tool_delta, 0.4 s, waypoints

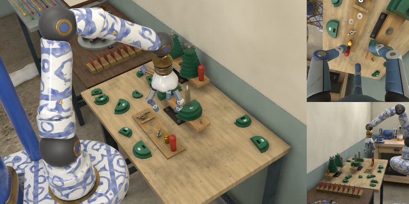R -38 877 961, 0 100 0, 93 0 37, 62, tips 0 -39 147, 34 20 147, -34 20 146. Base. Camera 1040, -7 67 74, 100 10 0

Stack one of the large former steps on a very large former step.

R486420566499499565499t500500500i500500500m500499501 B500500500
